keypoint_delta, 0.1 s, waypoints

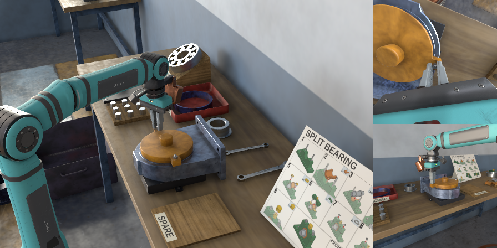R -142 923 1583, -1 100 0, -77 0 64, 12. Camera 1054, -2 50 86, 100 5 0

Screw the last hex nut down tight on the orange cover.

R501500501481499501521500499
